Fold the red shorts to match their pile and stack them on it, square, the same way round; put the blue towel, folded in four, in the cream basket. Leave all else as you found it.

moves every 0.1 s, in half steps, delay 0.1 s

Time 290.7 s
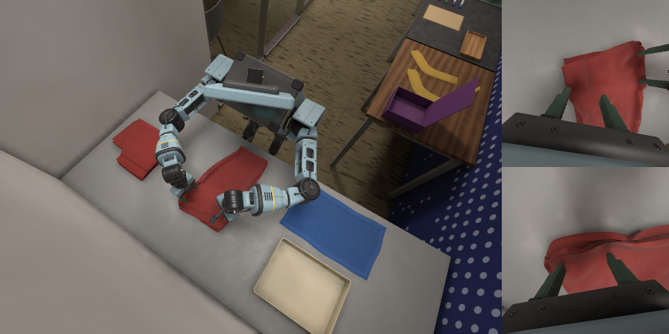C565 R432774339514598490555500583072e411733419 L476756312474596507451481585055e563723326

R500488500501500499495 L490508499499528499500
R500490500503500497500 L489506500500526500500
R500490500504500496495 L492506500501526499500
R497490500506500497500 L492506500500528497500
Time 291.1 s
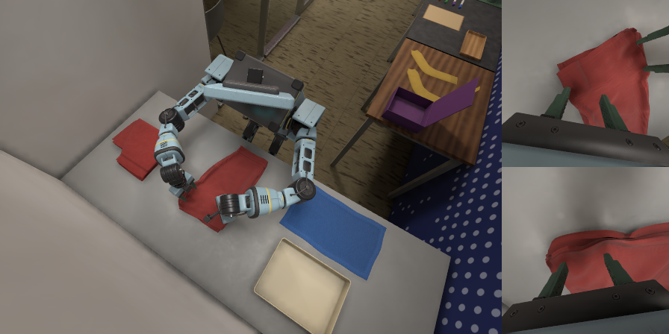C565 R432772339516598492555498583062e411732418 L474758312477597512469481593055e559723327

R496490499506500497495 L490506499499528499500e479496505
R496490499503500497500 L489506500499528499500e480496506
R494490500503500497500 L492506500499526499500e479496505
R492492500504502496500 L492508500501526499500
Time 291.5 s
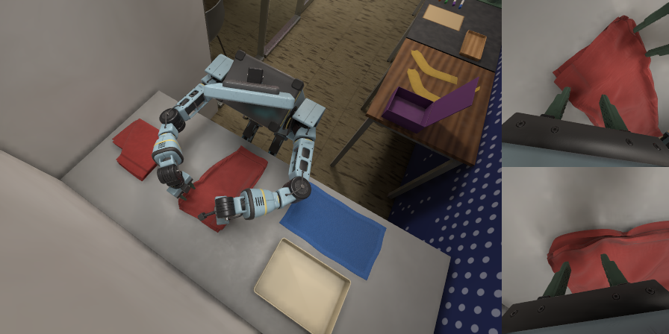C565 R431770339518598494555494583057e413730417 L472759312481597516489482598055e554723328

R490492499504502496500 L490506499501526499500
R490492499504500496500 L490506499500528497500
R491492497 L492506500499528499500
R490492496503500497500 L492508500500528500500
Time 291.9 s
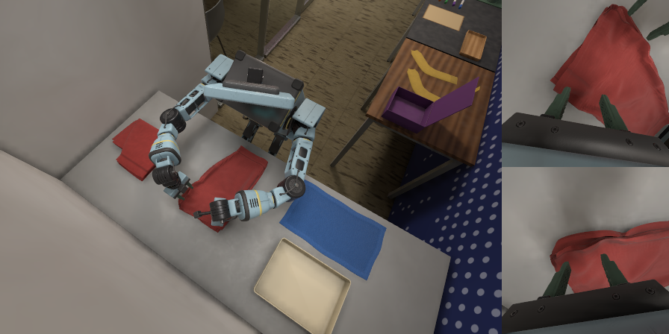C565 R429768339521598498556490583057e414729416 L470761312486597520509482598055e548723329

R487492496506500497500 L492508500501526499500
R486492497506500497500 L490506499500526497500
R486494497504500496500 L490506499499528499500
R486494497 L492506500499526499500
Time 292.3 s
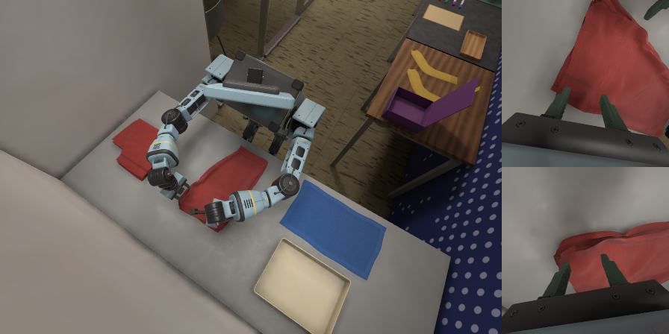C565 R427766338524597501555486582057e417727414 L469762312491597522528481594055e543723331

R486496497503500497500 L493506499499524499500
R487496496504500499500 L493506499500522500500
R489498497503502497500 L493506499501520499500
R491498497503502497500 L494504497500516497500
